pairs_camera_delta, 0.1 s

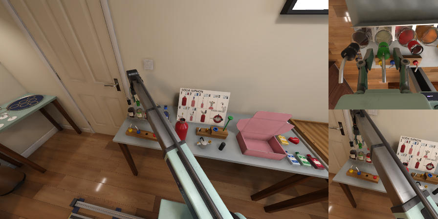R -224 -72 921, 0 76 65, 98 12 -14, 46. Camera 756, 0 -76 -65

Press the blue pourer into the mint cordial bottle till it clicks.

position x=+0 y=-14 z=-12 rotation rx=+0.0 ry=-0.4 rz=-0.3
